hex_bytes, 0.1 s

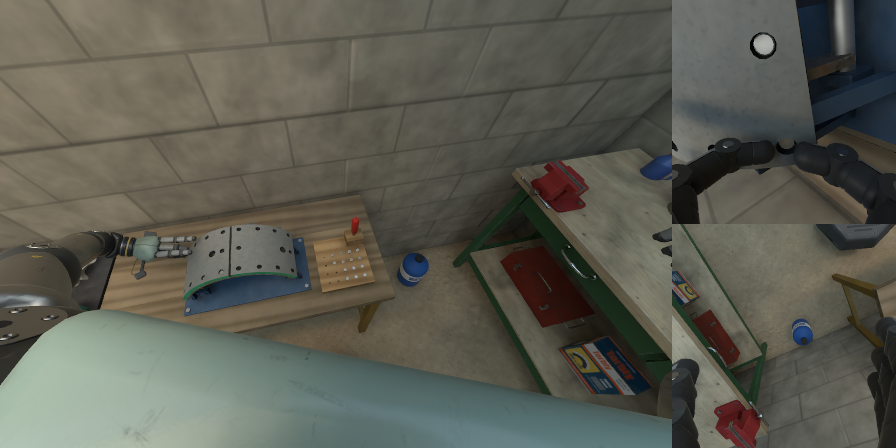R 537 291 143, 0 100 0, -98 0 17, 126, tips 0 -75 145, 23 74 147, 0 74 147, -23 74 147. L -493 738 377, 81 56 16, -58 80 15, 12, tips 0 16 128, 23 -101 130, 0 -14 130, -23 -96 135. Base. Head 10 56. Camera 1651, 0 83 56, 100 0 0

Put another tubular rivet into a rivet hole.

800800800800800800000800800800800800800800800800800800800800800800800800800D578008008008008008008008008008007F17FD800800800800800
